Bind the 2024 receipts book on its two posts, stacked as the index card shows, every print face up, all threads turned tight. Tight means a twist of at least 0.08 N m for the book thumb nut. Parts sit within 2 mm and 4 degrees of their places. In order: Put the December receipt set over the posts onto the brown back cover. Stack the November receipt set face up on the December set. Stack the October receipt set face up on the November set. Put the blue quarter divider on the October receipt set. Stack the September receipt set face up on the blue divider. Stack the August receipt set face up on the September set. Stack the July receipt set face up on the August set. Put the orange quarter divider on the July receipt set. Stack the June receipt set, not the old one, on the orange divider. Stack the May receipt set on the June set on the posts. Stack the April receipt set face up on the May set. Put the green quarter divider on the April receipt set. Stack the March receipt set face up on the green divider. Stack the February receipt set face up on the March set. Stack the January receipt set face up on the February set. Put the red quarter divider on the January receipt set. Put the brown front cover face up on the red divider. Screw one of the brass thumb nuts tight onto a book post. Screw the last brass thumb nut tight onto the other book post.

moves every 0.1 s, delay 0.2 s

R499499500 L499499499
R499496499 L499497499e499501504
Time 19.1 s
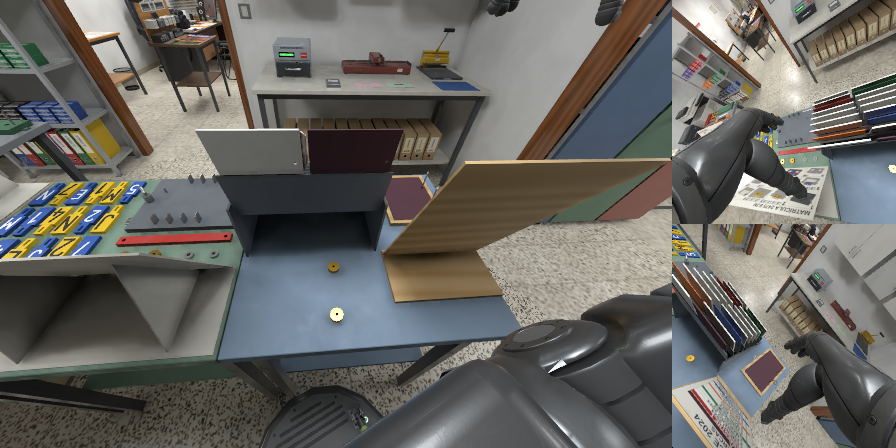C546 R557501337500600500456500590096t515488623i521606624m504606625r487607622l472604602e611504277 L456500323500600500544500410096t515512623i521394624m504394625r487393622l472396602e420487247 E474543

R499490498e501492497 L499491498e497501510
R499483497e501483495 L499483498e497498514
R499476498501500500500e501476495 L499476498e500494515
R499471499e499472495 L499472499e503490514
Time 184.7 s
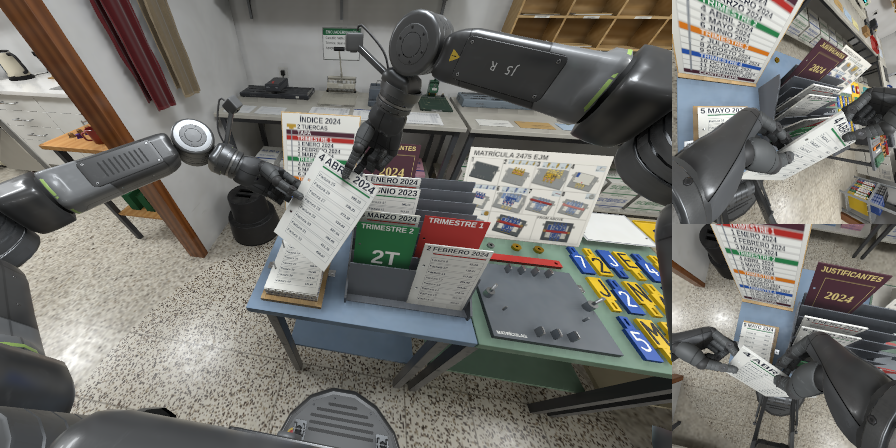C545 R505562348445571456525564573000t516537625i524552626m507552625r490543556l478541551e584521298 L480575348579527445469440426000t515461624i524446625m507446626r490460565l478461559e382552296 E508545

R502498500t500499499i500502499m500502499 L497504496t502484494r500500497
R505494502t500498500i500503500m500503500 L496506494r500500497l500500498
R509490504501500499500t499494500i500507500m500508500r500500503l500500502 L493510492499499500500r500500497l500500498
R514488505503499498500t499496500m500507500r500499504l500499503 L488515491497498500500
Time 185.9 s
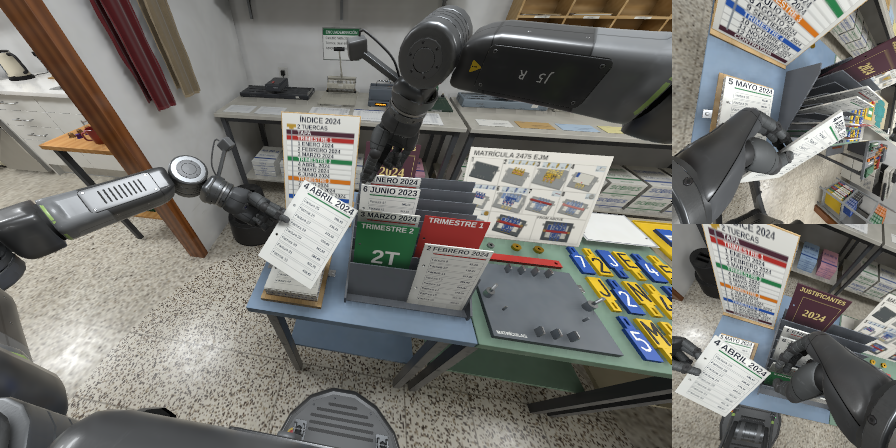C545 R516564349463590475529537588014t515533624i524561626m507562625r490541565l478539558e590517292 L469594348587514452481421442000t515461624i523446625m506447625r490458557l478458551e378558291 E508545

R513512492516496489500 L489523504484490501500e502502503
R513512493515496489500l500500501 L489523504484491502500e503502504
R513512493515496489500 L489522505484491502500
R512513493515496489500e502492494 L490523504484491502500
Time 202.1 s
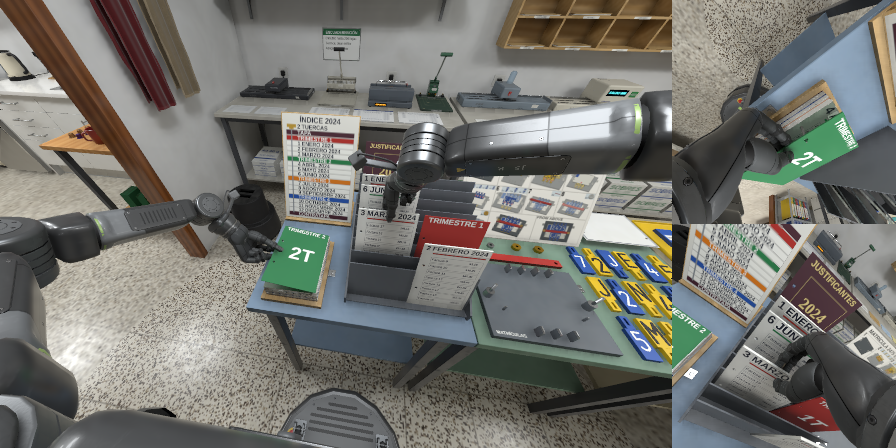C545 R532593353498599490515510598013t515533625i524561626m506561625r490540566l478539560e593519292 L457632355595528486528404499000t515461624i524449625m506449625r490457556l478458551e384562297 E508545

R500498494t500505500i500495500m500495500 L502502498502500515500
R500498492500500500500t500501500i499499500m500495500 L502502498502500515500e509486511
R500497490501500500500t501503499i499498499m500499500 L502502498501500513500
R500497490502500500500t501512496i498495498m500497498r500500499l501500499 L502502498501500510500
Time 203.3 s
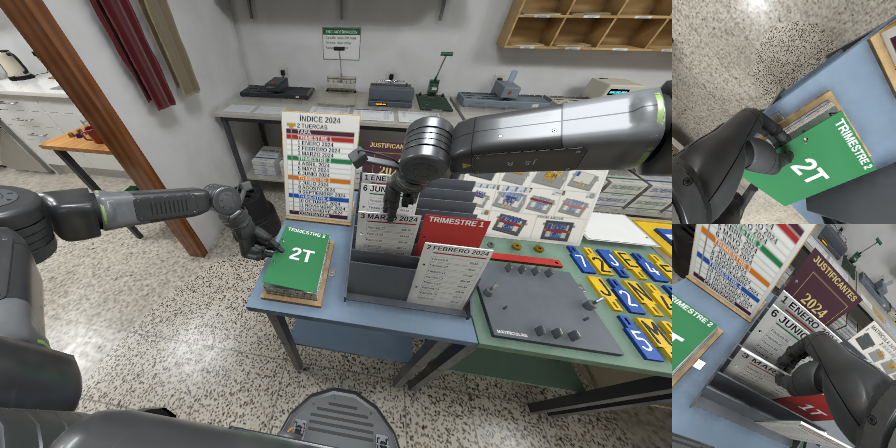C545 R531591349498599487515514598000t515541624i525553625m507555625r490540561l479540555e594516290 L457633355582557489556418495000t515461624i524449625m506449625r490457556l478458551e387553302 E508545

R501455498504500499500 L500501498t500501500i500499499m500498500
R500449497505500499500i496489496r500501498l500501499 L499500498t500501500i500497500m500496500
R501448495506500499500e501477483 L497499498t500502500m500495500
R500450491507500499500e501476481 L495499499t500507499i500490500m500486500r500502504l500502503
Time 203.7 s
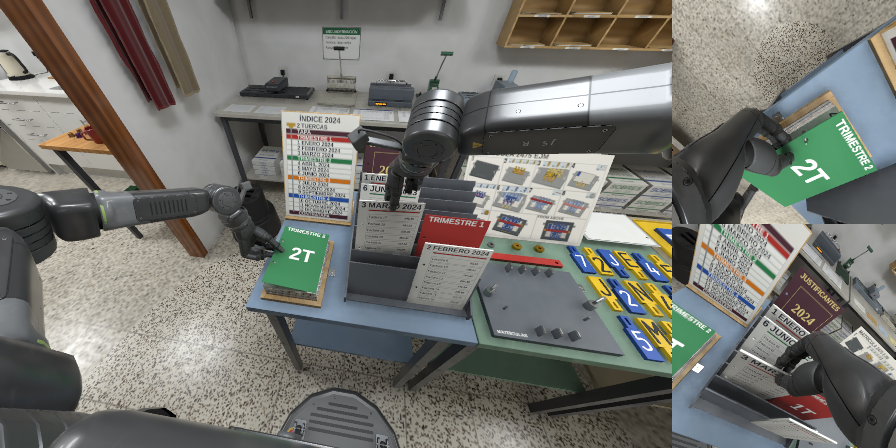C545 R531580349498599490515510598000t515540624i525553625m507555625r490541558l479540553e594511287 L456633355581557489557418495001t515464625i524448625m506449625r490457556l478458551e387553302 E508545

R499452486509500499500r500501499l500501499 L494498500t501514499i500486500m500479500r500501503
R500462482505502502500 L492496500i499486500m500480500r500502507l501502506
R503476480497504507500 L489495500t500506500i500488500m500482500r500500504l501500504
R502490485489506510500 L486490501501501500500i500490501m500492501r500500504l501500502
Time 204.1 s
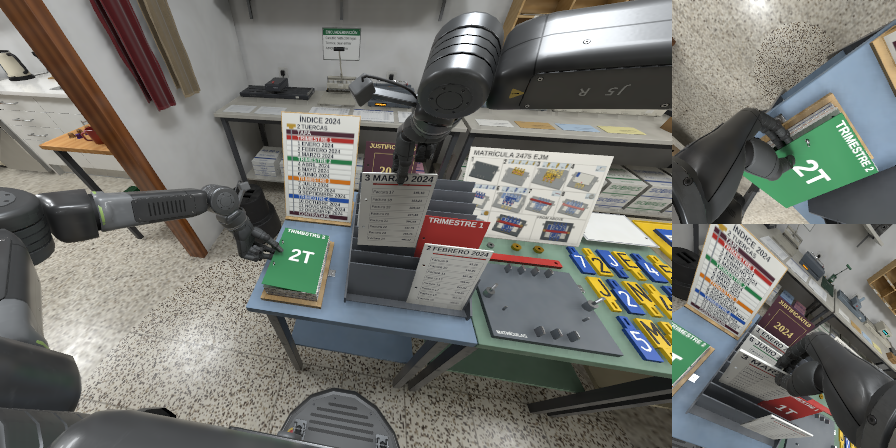C545 R531560346500600500515500599000t515541624i524553626m507555625r490541557l478541552e595503279 L455633355581557488557418495017t515471624i524440625m506439624r490458558l478460553e386553301 E508545

R495499494486506512500 L483481503502502499500i500497500m500502501r500500502l500500502
R486503502486506512500 L485470502504505497500m500506501r500500502
R480506506486506512500 L492462501508509494500i500502500
R477506508486506512500 L500457499511512491500m500503500r500501501l500500501
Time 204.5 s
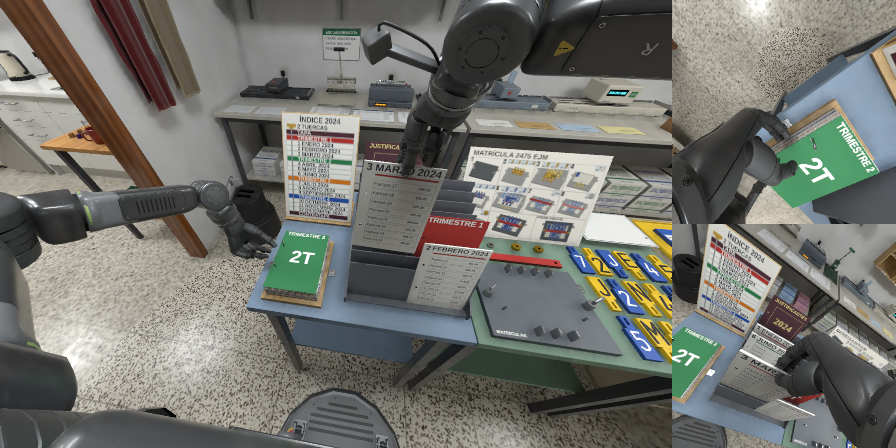C545 R530554341488599490522512597000t515541624i524553626m507555625r490542556l478541551e597503277 L449629356581557488556418493037t515478624i524427626m506424625r490459563l479460557e383552298 E508545

R477507508486506512500 L504456498512513490500r500501501
R477507509486507512500e483511519 L508459498511514490500l501500501
R478507509486507512500 L513463498512514490500r500500501
R478507509487506512500 L517469498512514490500r500500501
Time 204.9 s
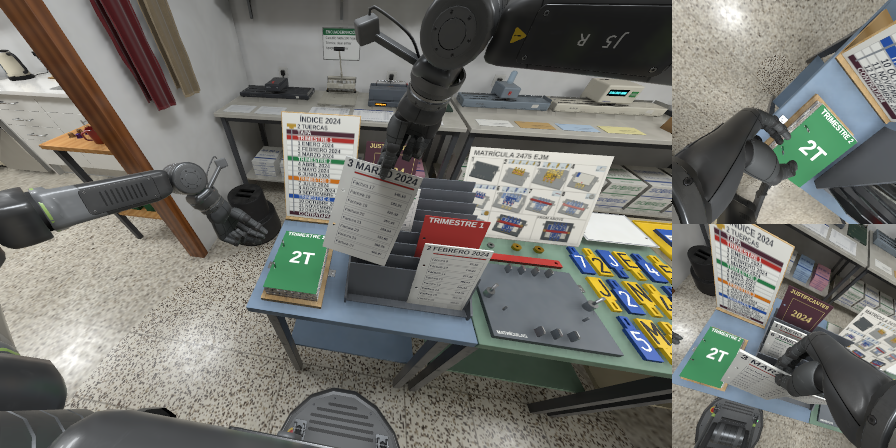C545 R520557343470592473526535590000t515541624i524553626m507555625r490542556l478541551e593507285 L447613356585550483545414475033t515477624i524429626m506429625r490459565l478460559e378550291 E508545

R479507508488506511500 L518471498512513490500e499498498
R481506507489505510500 L519472497511513490500e499497498
R485504505491504508500 L519472497512513490500
R491503502494503505500 L519473497512514490500
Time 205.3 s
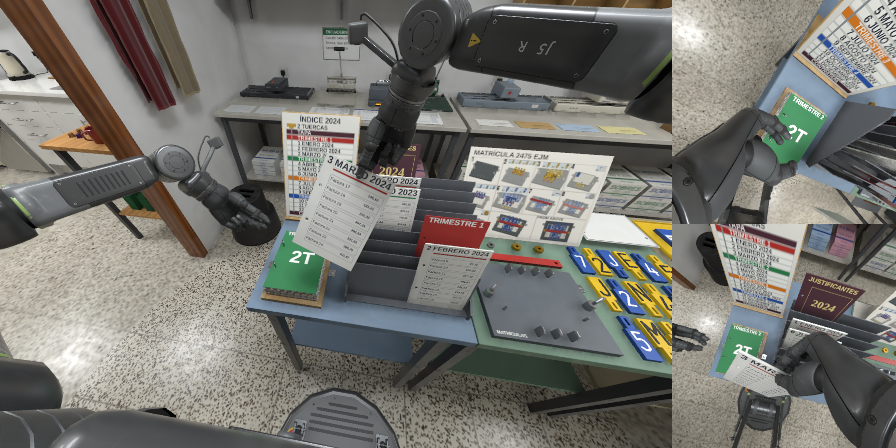C545 R510560347453579460526555579000t515540624i524553626m507555625r490542556l478541551e586513293 L453600355587541474526415453033t515477624i524429626m506429625r490459566l479460559e377550289 E508545

R497500500498502503500 L519472497512514490500
L520472497512513490500
L520472497512513490500
L520472497512513491500
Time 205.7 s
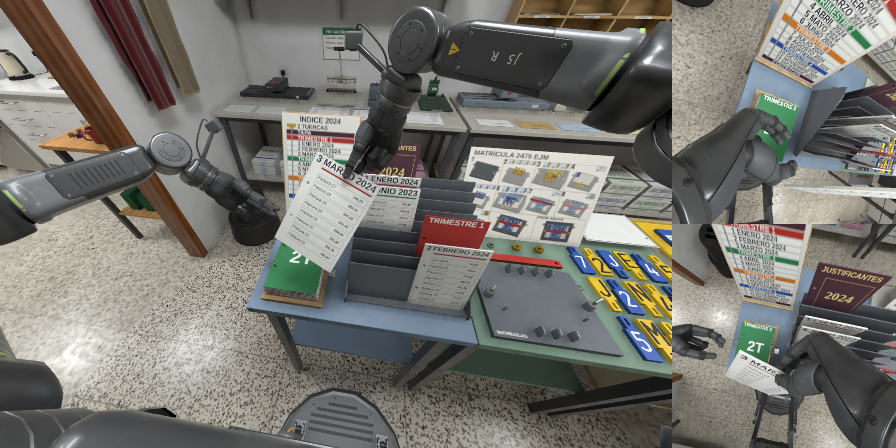C545 R505561348446571455525564572000t515540624i524553626m507555625r490542556l478541551e583517296 L461589354586535463504422437033t515477624i524429626m506429625r490459566l479460559e377549289 E508545

L519473497511513491500
L517476497510512492500
L513481498508509493500
R501499498 L509487498505506495500
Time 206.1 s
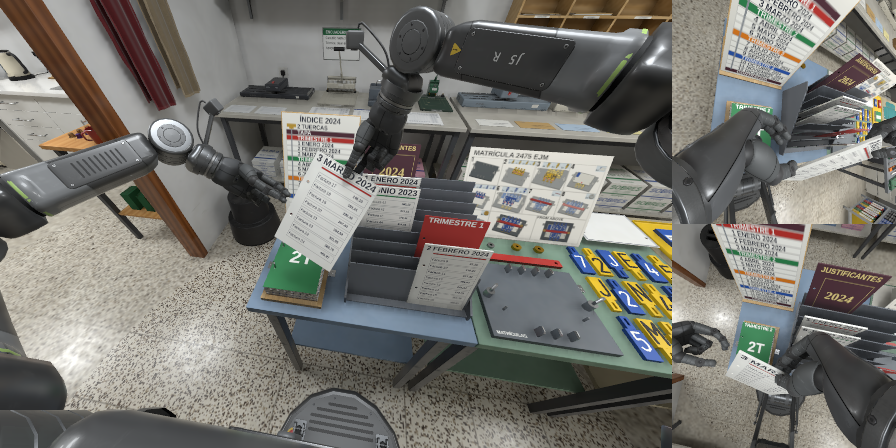C545 R505561349445571456525564573000t515540624i524553626m507555625r490542556l478541551e583517296 L468578353583531453482435426033t515477624i524429626m506429625r490459566l479460559e379550292 E508545

hold
hold
hold
L506501493500497500500t500496500i500506500m500505500
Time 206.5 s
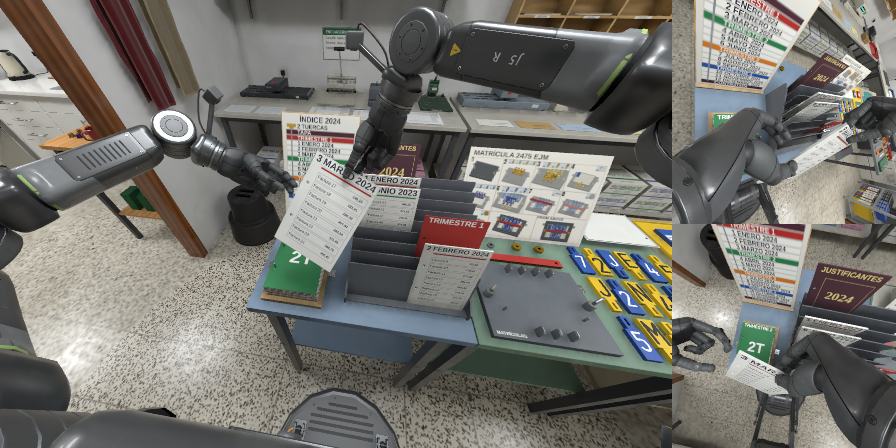C545 R505561348445571456525564573000t515540624i524553626m507555625r490542556l478541551e583517296 L471572352580529447470442424033t515477624i524429626m506429625r490459566l479460559e380551294 E508545

L512502487500494500500e494496491
L515503485500493500500i500506500m500505500
L514503486500494500500t500497500i500506499m500505500
L513504489500496500500t500497500i500506500m500505500
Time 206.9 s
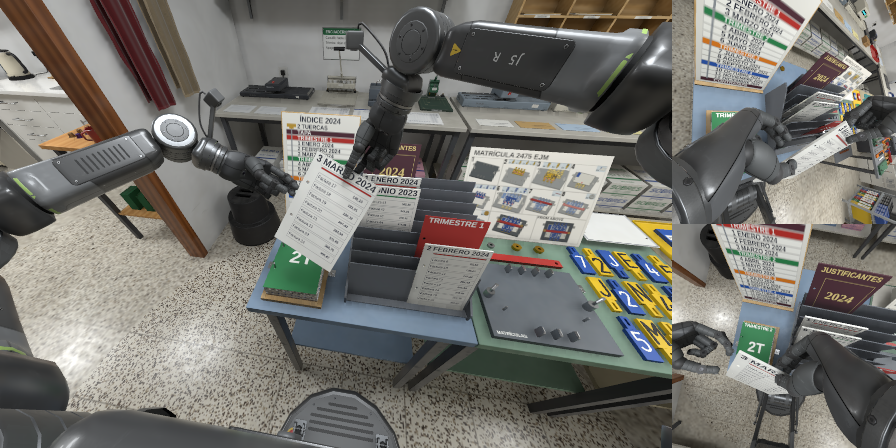C545 R505561348445571456525564573000t515540624i524553626m507555625r490542556l478541551e583517296 L474573350582528450473442423026t515475624i524434626m506433625r490459566l479460559e379550292 E508545

L511502492t500497500i500505500m500505500
L508501495t500496500i500505500m500505500
Rt503522491m499489495r499501499 Lt500496500i500506500m500505500
L502500498t500496500i500505500m500505500
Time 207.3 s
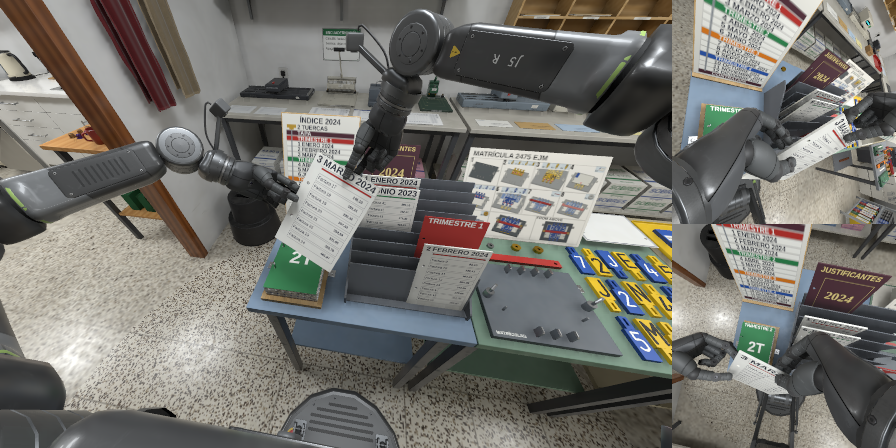C545 R505561349445571456525564573000t515540624i524553626m507555625r490542556l478541551e583517296 L479575347585528455478442421017t515471624i524440626m506439625r490459566l479460559e378550291 E508545

Lt500496500i500506500m500505500
Lt500496500m500505500
Lt500496500m500505500
Lt500496500
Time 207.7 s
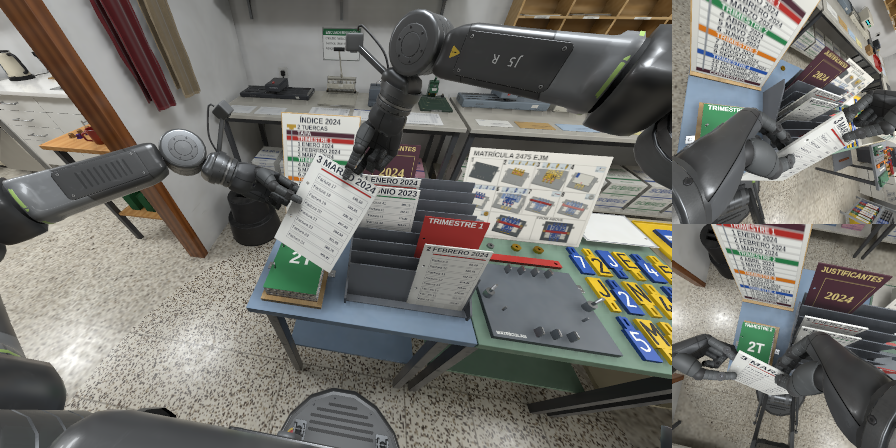C545 R505562348445571456525564573000t514540625i524553626m507554625r489543556l478541551e583517296 L480576346585528455478442421006t515467624i524446626m506445625r490459566l479460559e378550291 E508545

R501499499t501511496i499495498m499495497 Lt500495498i499505498m500502498r500500499
R500500498500500500500t500501500i500500501m500499500 L500499498t501489496i498508497m499504497r500500497l500500498
Rt500499500i500501500m500501500 L499501497t502484493i497510496m499507495
R500500498t500499500i500502500m500501500 L498502496t502484494r500500497l500500497
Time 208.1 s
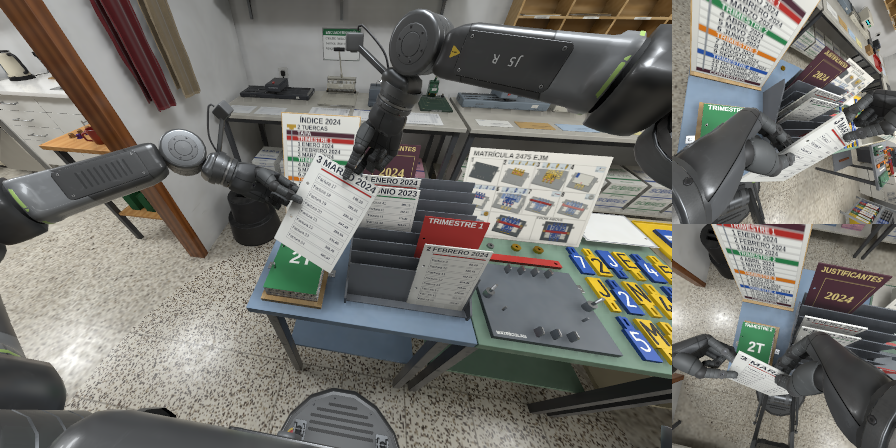C545 R505561348445571456524564573000t514540625i524553626m507554625r489543556l478541551e583517296 L480576346585528455478442421001t515465625i524449626m506448626r490459566l479460559e378550291 E508545

R502498499t500499499i500505500m500502499 L497504495r500500497
R505495501t501499500i500505500m500503500 L496506494m500507497r500500497l501499498
R511490504t501494499i500507498m500506500r500499504l500500502 L493511493499500500500r500500497l501499498
R517488505502499499500t501495499i501511499m500504500l500499503 L489517492497498500500
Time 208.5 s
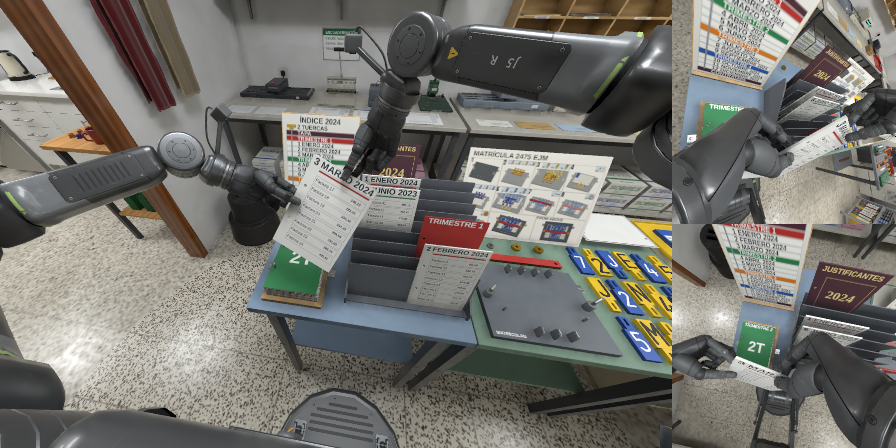C545 R505562348445571456525564573003t514536625i524552626m507556625r489543556l478541551e583517296 L479576346585528455478442421000t515464624i524450625m506449624r490460563l479460557e377551290 E508545

R525492501504498496500i501510500r501497504l501497504 L486522495492496500500m499506498r500499497l500500498
R534503493508496493500t500499500i500504500r500499505l501498505 L486525500487494501500
R541513487511494490500r500499505l500500503 L488526505483493501500t502484494m499506497r500499497l500500498
R544518484512494489500r500500504l500501503 L489526507481492500500
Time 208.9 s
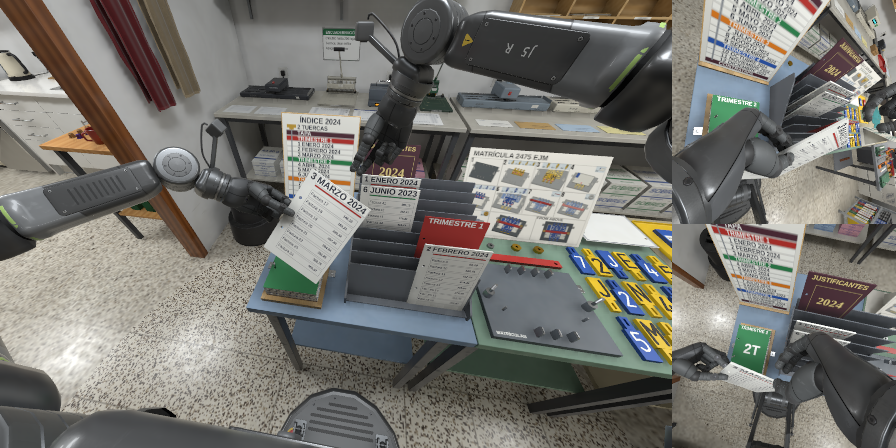C545 R511559350447573457525562575015t515532624i524562626m507561625r490541560l478540554e585516294 L474584343586526456480438424000t515464624i524450625m507449624r490459559l479459554e375553286 E508545

R543517484512494489500t500501500l501500502e531496475 L489526507481492500500
R543517484512494489500r500500502l501500502e530497474 L488526507482492501500r499499499l500499499e503503505
R543517483512493489500r500500501e531500473 L487526506482492501500e504502506
R543517483512493489500l500500501 L488525506482491500500
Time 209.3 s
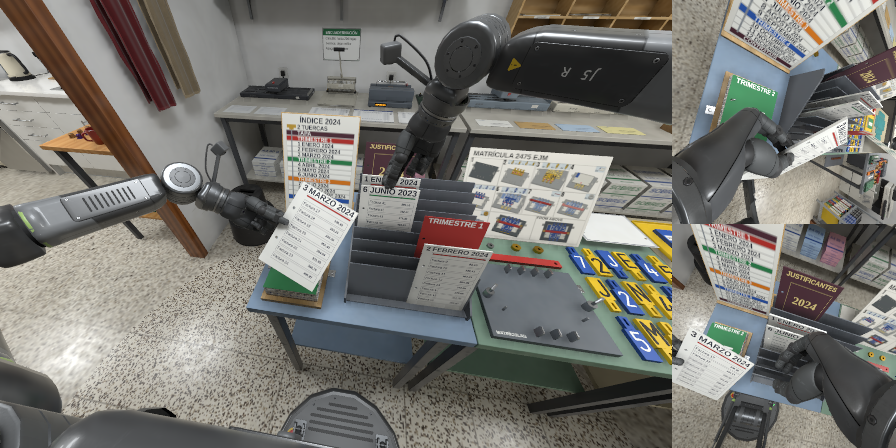C545 R528565345462586466526545585015t515532624i523562625m507561625r490540565l478540558e599515286 L469594346590516460487421440000t515464624i524450625m506450625r490459557l479459552e375556287 E508545

R543518483512494489500 L489527506481491500500
R543518484512494489500 L489526506481492501500
R543519484512494489500 L488525506481492501500
R543519483512493489500 L488526507482492500500
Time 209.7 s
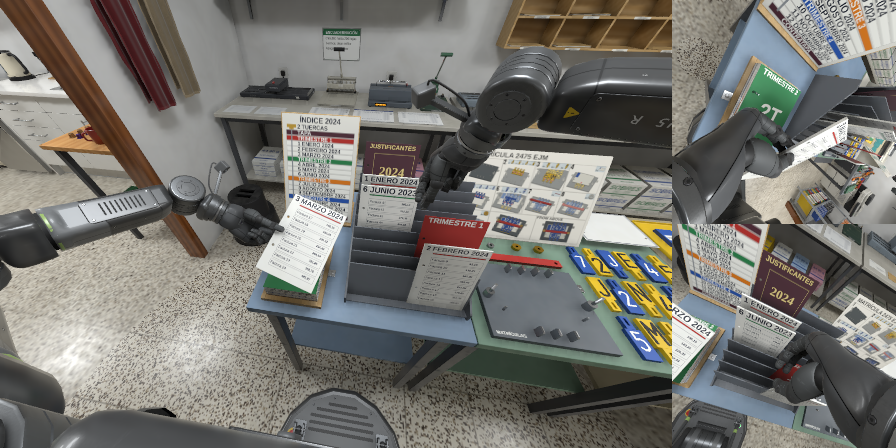C545 R546573340479595479524526594014t515532624i523562625m507561625r490540566l479539560e612516275 L464605350595507469494408461000t515464624i524450625m507450624r490458556l478458551e377558289 E508545

R539521484511494490500e524516470 L488527506482492500500
R532525487509496492500 L489528506482492501500
R520527491506497494500 L491528504486493501500e507515506
R510525495 L495528502492496500500e506521502
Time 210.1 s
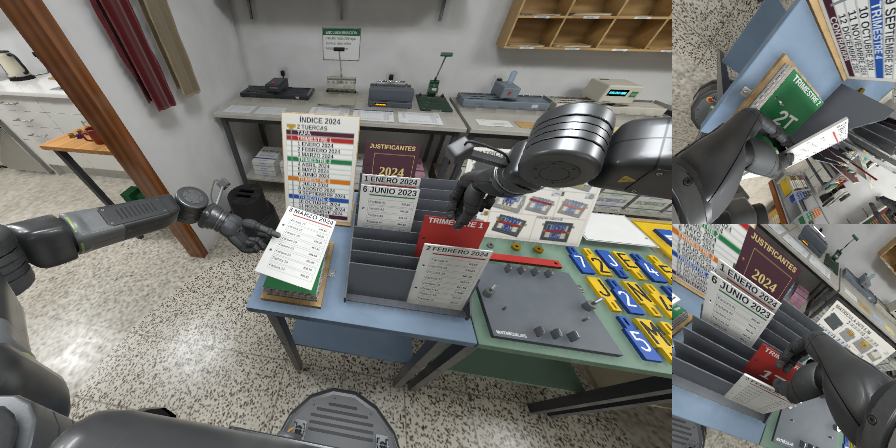C545 R563581334494600494517506598014t515532624i523562625m507561625r490540566l479539560e623522262 L459616353598500478497401486000t515464624i524450625m507449625r490458556l478458551e380561293 E508545

R504519498 L497522500496498500500
R501509499 L499511500
hold
hold
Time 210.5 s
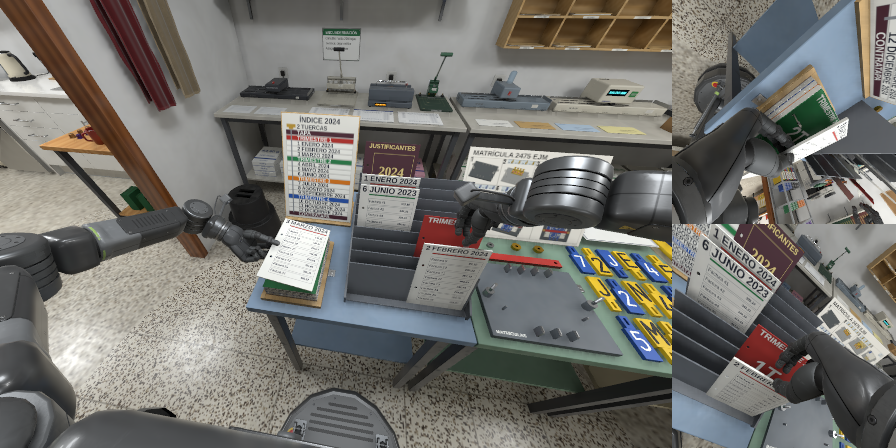C545 R569591333500600500515500599014t515532624i523562625m507561625r490540566l479539560e627527259 L456627355599498485498400501000t515464624i524450625m507449625r490458556l478458551e382568295 E508545

hold
hold
hold
L500498499
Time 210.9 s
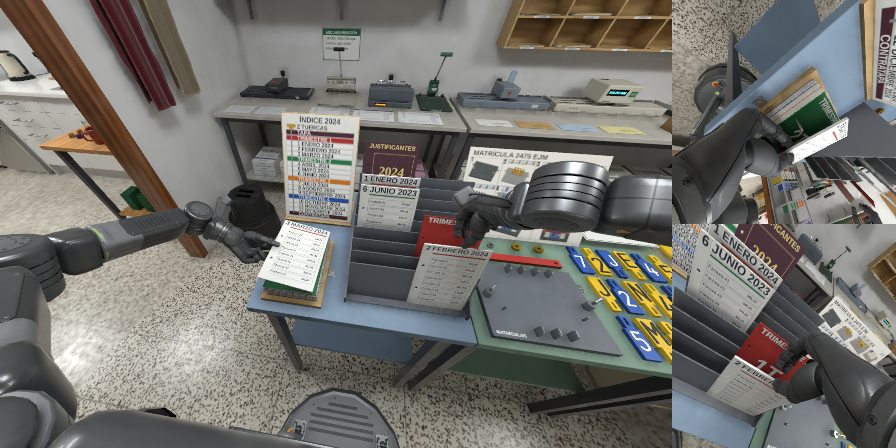C545 R569592333500600500515500599014t515532624i523562625m507561625r490540566l479539560e627528259 L456628355599498485499400501000t515464624i524450625m507449625r490458556l478458551e382569295 E508545

R500499499
R500499499 L500498499
hold
hold
R500502498 L500501499500499499500
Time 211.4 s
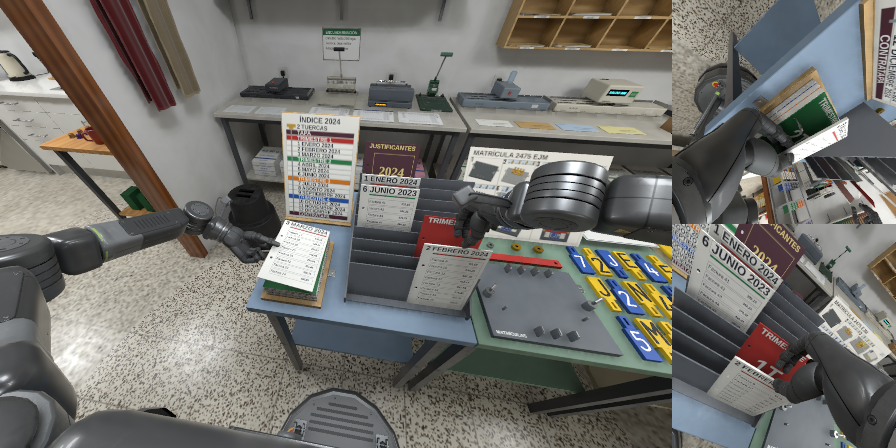C545 R569592333500600499515501599014t515532624i523562625m507561625r490540566l479539560e627528259 L456628355599499485499400501000t515464624i524450625m507449625r490458556l478458551e382568295 E508545

R499506497501500500500 L500504499499498499500
R499508496 L500505499498497499500
R499507497 L500504499498497499500
R499506497 L500505499e500508497
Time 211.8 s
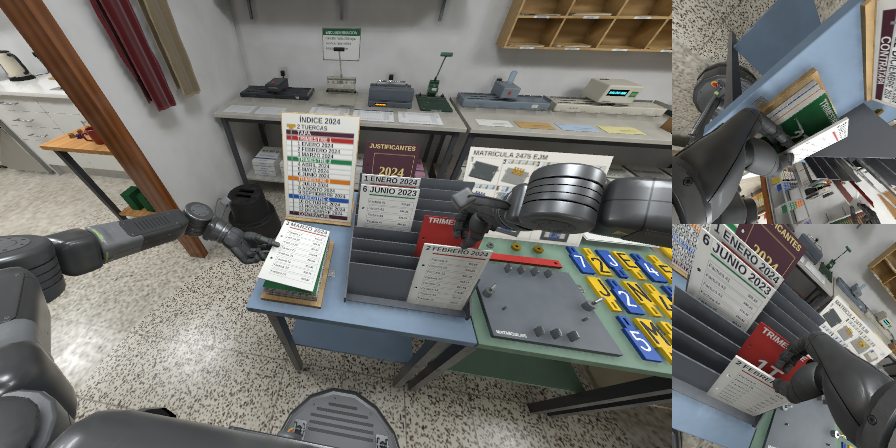C545 R569593333500600500515500599014t515532624i523562625m507561625r490540566l479539560e627528259 L456628355599498486498400501000t515464624i524450625m507449625r490458556l478458551e382569295 E508545

R499505497 L500506499499499500500e500509496
R500504497 L500505499500499501500t502483494m499504498r500499500
R501504498 L500505498500499502500
R501504499 L501504498501500506500m500501500
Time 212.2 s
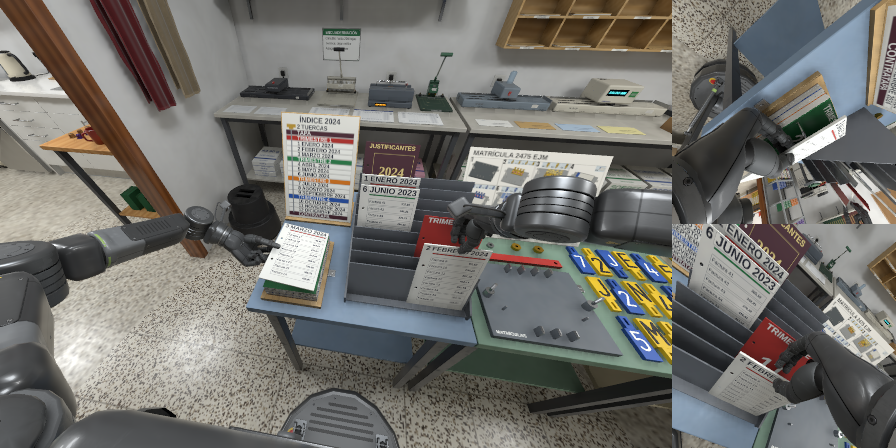C545 R568596332500600500515500599014t515532624i523562625m507561625r490540566l479539560e627529260 L456630355599497489497400503000t515465624i524450625m506451624r490458556l478458551e382572294 E508545

R500504499500500499500 L501503498501500509500
R500504498 L501502498502500513500
R500504498 L501502499502500514500i498506498
R501503499 L501501499502500513500
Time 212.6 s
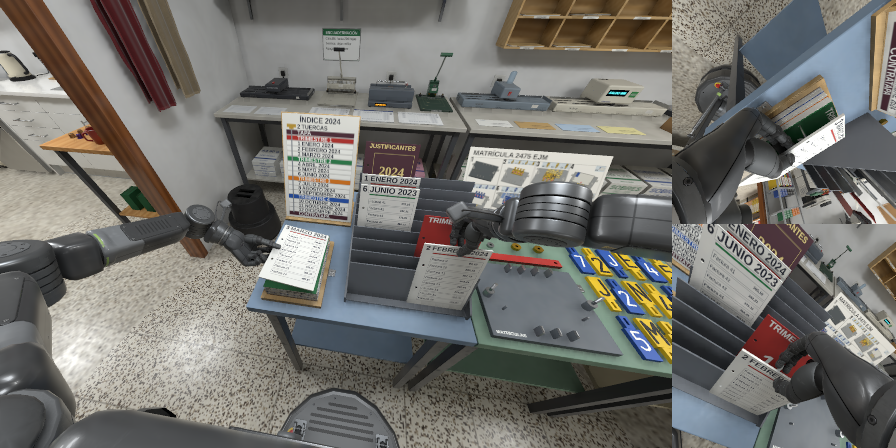C545 R568598331500600500515500599014t515532624i523562625m507561625r490540566l479539560e627530261 L456631355599504490505400502000t515466624i524451625m506452624r490457556l478458551e382570294 E508545

R501503499 L501501499501500510500t502481493
hold
L500502499500500502500
Li498507497m499503497
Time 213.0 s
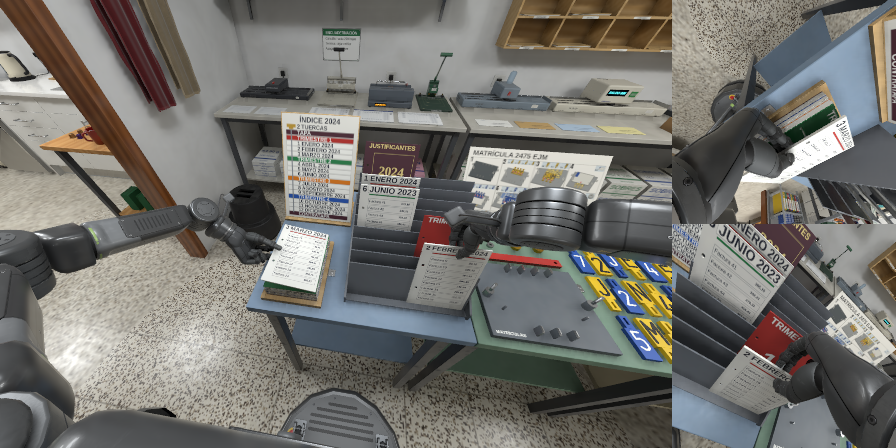C545 R568599331501600500515500599014t515532624i523562625m507561625r490540566l479539560e627531261 L456632356598520491520402500000t515465624i523451625m506451625r490457556l478458551e381566295 E508545

hold
L500502498
hold
hold
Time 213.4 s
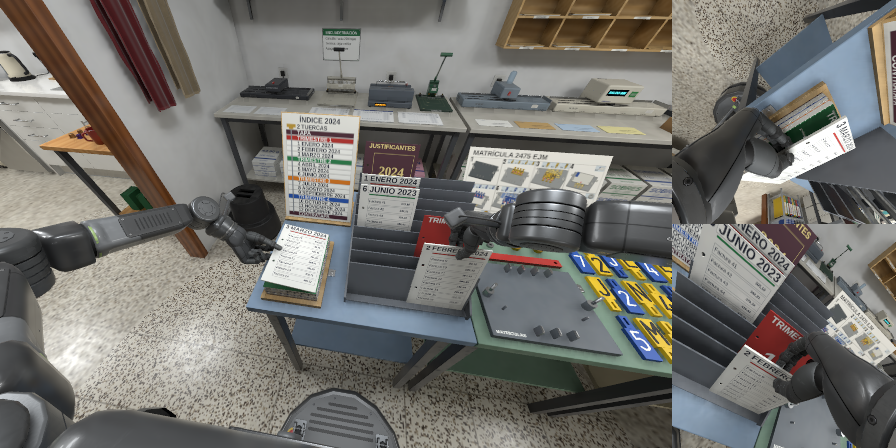C545 R568600331501600500515500599014t515532624i523562625m507561625r490540566l479539560e627531261 L456632356597523491523403499000t515465624i523451625m506451625r490457556l478458551e381565295 E508545

R500499499498500501500t500504500i500495500m500495500 L500502498500501504500
R499499498496500501500 L501503498501501509500
R499499498496500501500t500504500i500495500m500495500 L501503497502500514500
R500500497496500501500t500504500i500494500m500495500 L501503497502500516500
R500499497495500501500t500504500i500495500m500495500 L501502498502500517500e505485508
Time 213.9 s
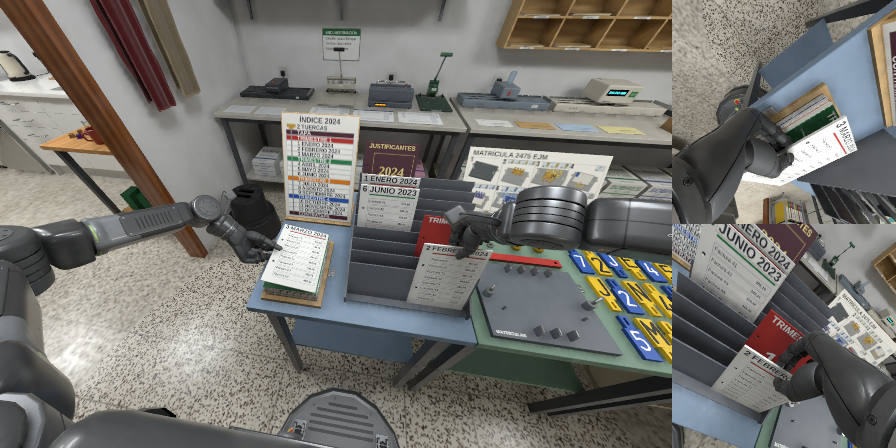C545 R568600331500600498515502599008t515535624i523558626m507558625r490540566l479539560e627531261 L456632356595528491528404498000t515464624i523451625m506451624r490457556l478458551e382564295 E508545

R500498497495500501500t500504500i500495500m499495500 L501502498502500517500
R500498498495500501500t500505499i500498499m499498499 L501502498502500514500
R501498498495500501500t501513495i499494497m499495497r500500497l500500498 L501503498501500511500
R500498498t502521491i498491496m499492495l501500497
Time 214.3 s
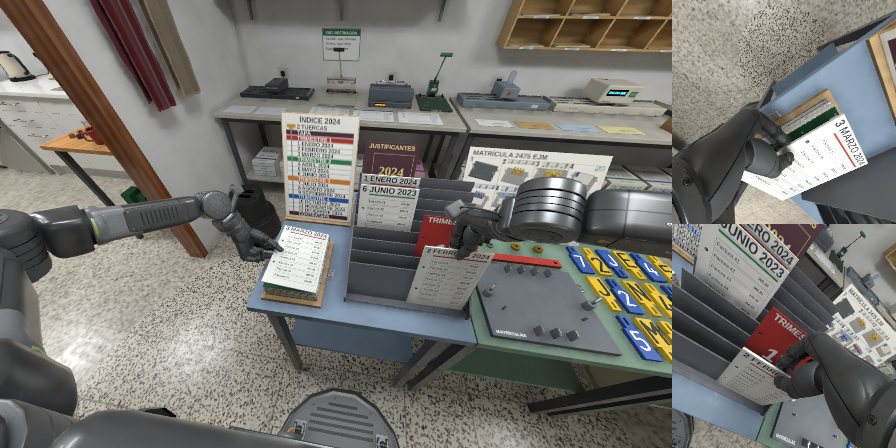C545 R568600329499600491515509598002t515537625i524554626m507553626r490540566l479539560e626530262 L456633356587549492549413495000t515464623i524450626m506450625r490457556l478458551e383558298 E508545

R500498499t503521491i497490496m499491495r500500497
Ri497489496m499490495r500500497l501501497
Rr500500497 Lt501484494i497510496m500504498
Rm500490495r500500497l500500498
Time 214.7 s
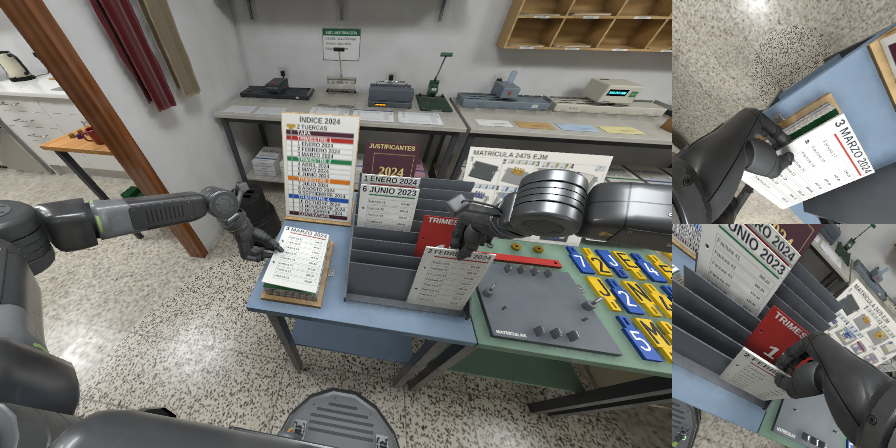C545 R568600328498599487515513598000t515539624i524553626m506553625r490540563l479539557e626529262 L456633355582556493556417495000t515464623i524449626m506449625r490457556l478458551e384557299 E508545

R500491499t502521491i497489495r500500497l500500498 Lt501492498i499505498m500502499
R500477499501500499500e499489494 L500502499t500499500i501500500m500500499
R500462500503500499500r500501497l500501498e499485490 Lt500501500i500499500m500498500
R500452499504500499500e499484487 L499501499t500501500i500498500m500497500
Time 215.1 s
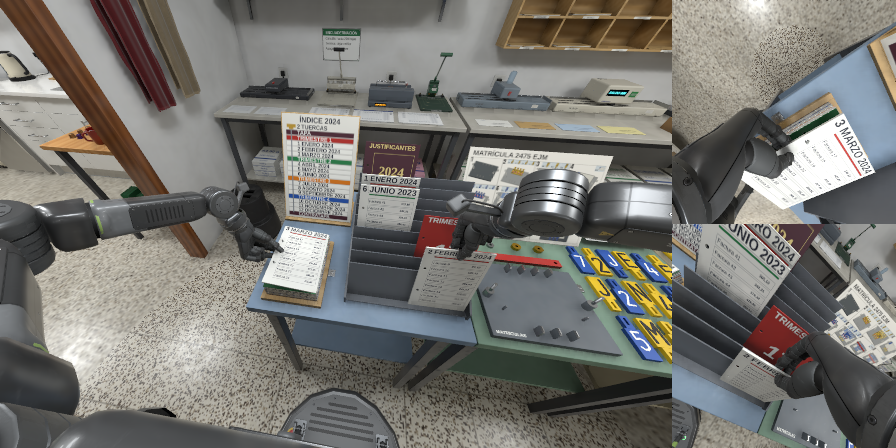C545 R568599328498599487515513598000t515539624i524552626m506553625r490540560l479540554e626529262 L456633355582556493556417495000t515464623i524449626m506450625r490457556l478458551e384557300 E508545

R500448495506500499500e501485483 L498501499t500501500i500498500m500496500
R499447489509500499500r500501499l500501498e502487479 L497500498t500502499i500496500m500495500
R499455483508501501500 L496499498t500508500i500488500m500486500r500502503l500501501
R501466477502503504500 L493498499t501515500i500484500m500482500r500503504l501502505
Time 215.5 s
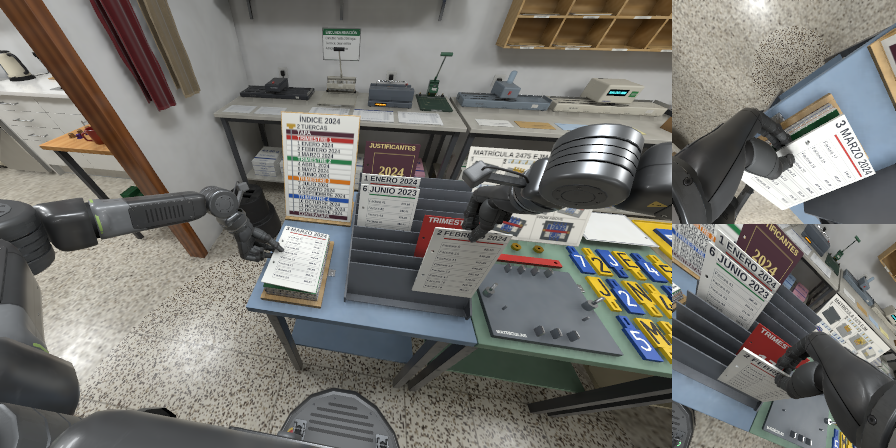C545 R568581328499600493515507599000t515539624i523552625m506553625r490541557l478541552e626523256 L455633355582557493557418495004t515467624i524447626m506448625r490457556l478458551e384557299 E508545

R497478480495505507500r499502499 L491496500t500511501m500477501r500502506l500501504
R486488492490506510500 L488496500t500505500i500486500m500480500l500501503
R471493508487506511500 L485490501501501500500t500498500i500490500m500493501l500500502
R458495520486506511500e473477540 L481481503502502499500i500498500m500504501r500500502
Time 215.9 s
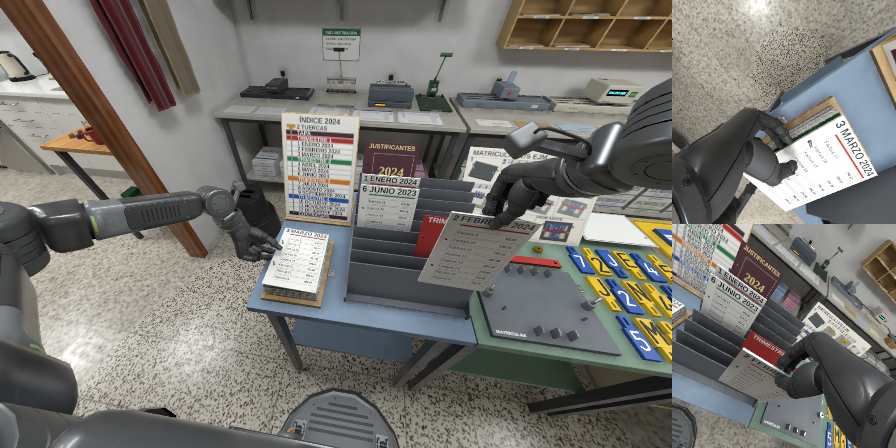C545 R568567321494600497519504598000t515539624i523553625m506553625r490542556l478542551e628521248 L453633356582557493557418494031t515479624i524435625m506431624r490460560l479460555e383557299 E508545

R450496525487506511500e466476545 L483471503504505497500i500502500r500500502l500500502
R449496526488505510500e464482544 L491463501507509494500m500505500r500500502
R449495525489505510500e463488543 L500457499511513491500r500500502l500500502
R450495525489506511500e463495542 L505456498512514491500r500500502
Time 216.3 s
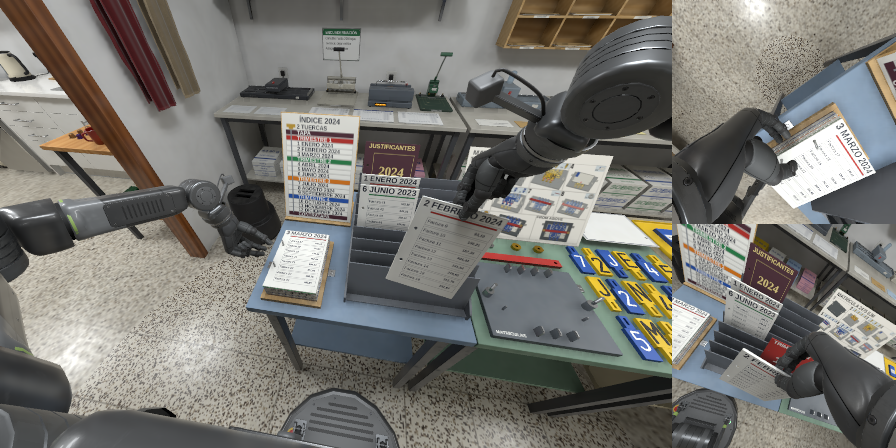C545 R552565326478596480525525594000t515539624i523553625m506553625r490543556l478542551e618513261 L446626356583556492555417491035t515477624i524428625m506427625r490460564l478460557e379555293 E508545

R451496525489506511500e462499540 L508459499512514491500l501500501
R451497525489506511500e461503538 L512464498511515491500
R451496525489505510500e460506535 L516468498511515490500l501501501
R453496524489505510500e460509532 L518471498512514490500
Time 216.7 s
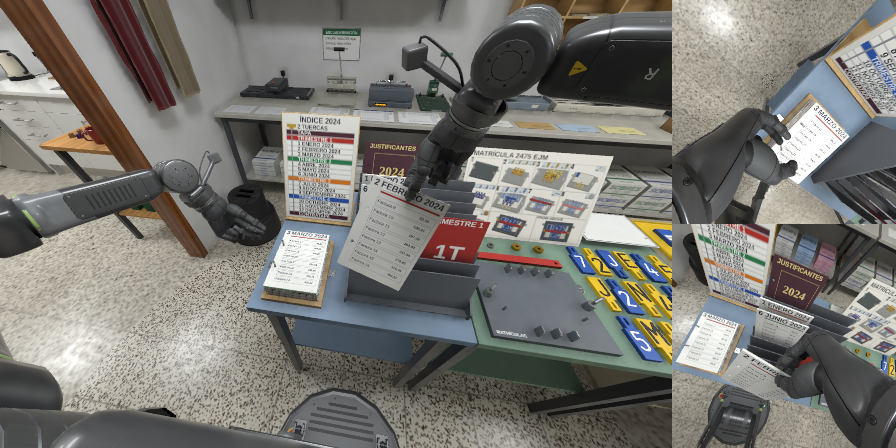C545 R531563336463587467527544586000t515539624i523553625m506553625r490543556l478542551e603510279 L447609356587548484541415468033t515477624i524429625m506429625r490460566l478460559e376552288 E508545

R459497520491505509500 L519472498512514490500
R467497515493504508500 L519472497512514491500
R479497509495503505500 L520472497512514491500
R492498503 L521472497511514491500
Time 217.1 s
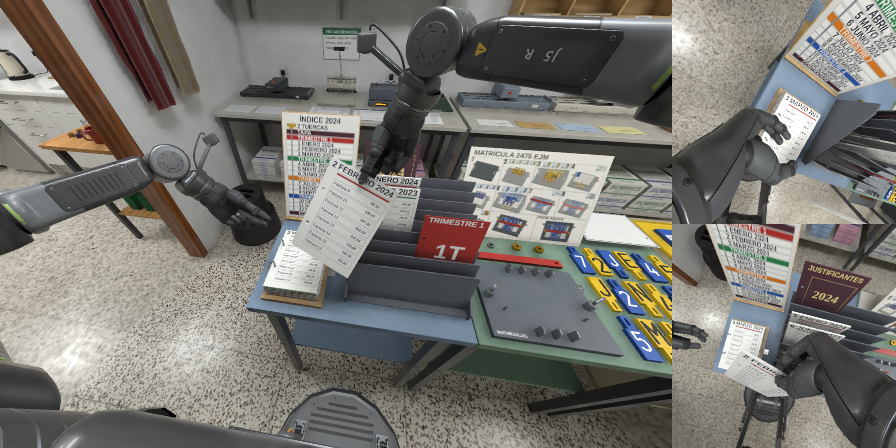C545 R511561346450575457526560576000t515539624i523552625m506553625r490543556l478542551e587513292 L454597355588539473521417448033t515477624i524429625m506429625r490460566l479461560e375552286 E508545

L521472497511514490500e504498507
R502499499 L520472497512514490500e505498507
L519473497512514491500e506499509
R501499499500500501500 L518474498511513491500
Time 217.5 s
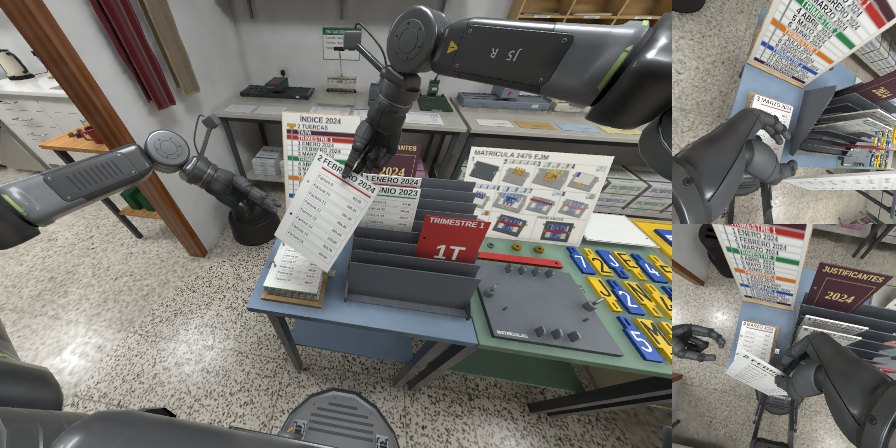C545 R505561348446571455525564572000t515539624i523552625m506553625r490543556l478542551e582515295 L462586354586533461499425433033t515477624i524429625m506429625r490460566l479461560e377552289 E508545

L517476498510512492500
L514481498508509494500
L510487498505506496500
L505493498
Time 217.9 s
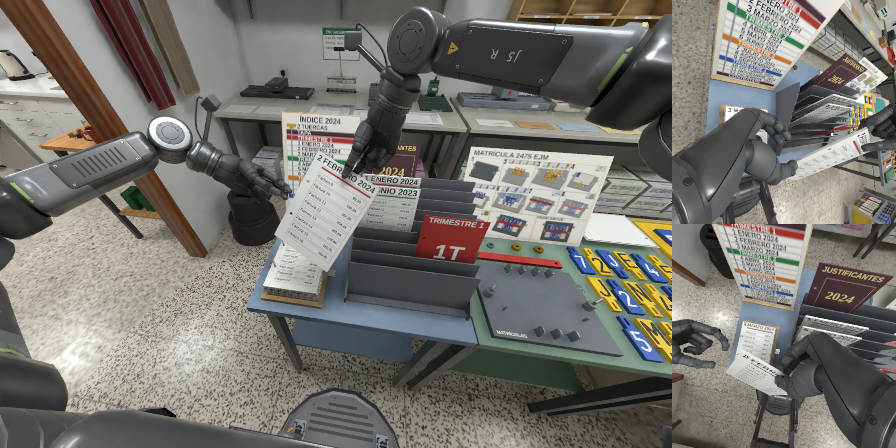C545 R505561348445571455525564572000t515539624i523552625m506553625r490543556l478542551e582515295 L469575353582530451477438425033t515477624i524429625m506429625r490460566l479461560e379552292 E508545

L501497498500501499500
hold
hold
hold
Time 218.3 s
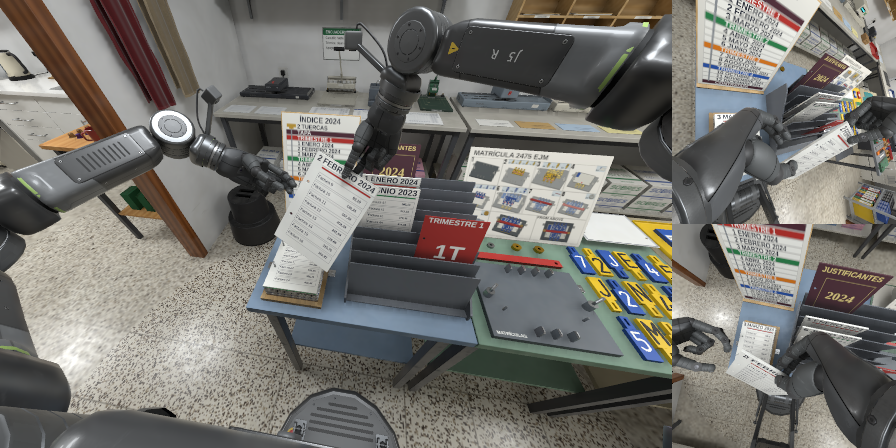C545 R505561348445571455525564572000t515539624i523552625m506553625r490543556l478542551e582515295 L471572352580529447470443424033t515477624i524429625m506429625r490460566l479461560e380552294 E508545

hold
R502499498 L502499499
hold
R502499499 L502500498
hold
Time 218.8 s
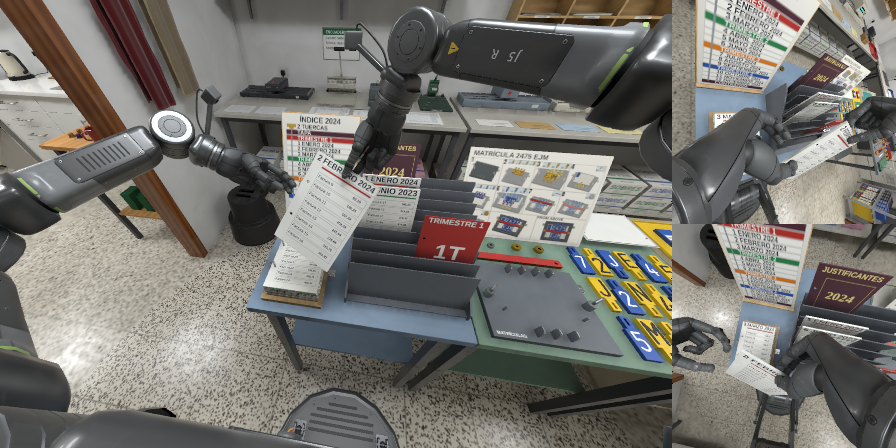C545 R505561348445571455525564572000t515539624i523552625m506553625r490543556l478542551e582515295 L471572353580528447470442424033t515477624i524429625m506429625r490460566l479461560e380552294 E508545

hold
R501499498
L502499498t500498500i500502500m501502500
L508500494500499500500t500496500i500504500m501504500
